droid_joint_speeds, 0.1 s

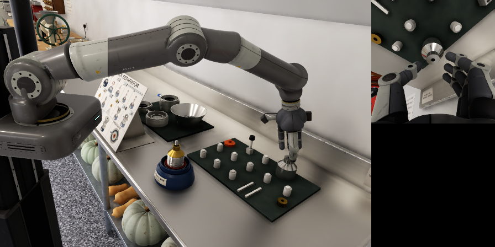R joints -8 69 27 49 -52 64 -67, 832 247 125, 25 3 -97, 12 99 6, 54, tips 0 -39 176, 30 37 178, 0 37 178, -30 38 178. Torso joints 915. Base. Camera 489 -637 620, -6 90 -44, 99 9 6

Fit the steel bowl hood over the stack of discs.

[0.00, 0.07, -0.02, 0.07, 0.01, -0.17, 0.11, 0.65, 0.000, 0.000, 0.000, 0.000, 0.000, 0.000, 0.000, 0.000, 0.000, 0.000, 0.000, 0.000, 0.001, 0.000, 0.000, 0.00]
